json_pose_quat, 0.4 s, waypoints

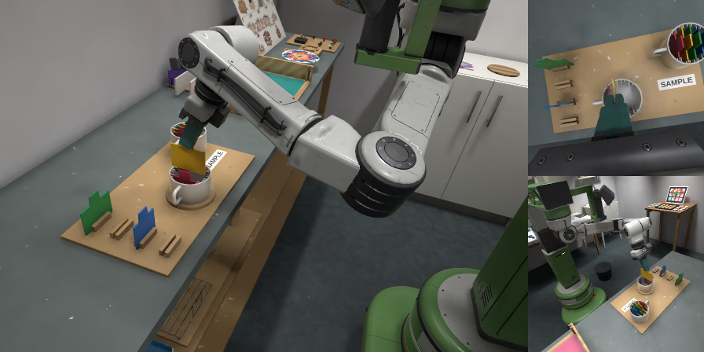R 760 202 159, 39 -2 -92, -6 -100 -1, 2. Camera 448 833 579, 18 -79 -58, -96 -28 9
{"arm": {"position": [0.760, 0.202, 0.159], "rotation": [0.003, 0.979, -0.030, 0.201], "gripper": 0.002}}

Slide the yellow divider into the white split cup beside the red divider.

{"arm": {"position": [0.760, 0.203, 0.143], "rotation": [0.003, 0.979, -0.029, 0.202], "gripper": 0.000}}
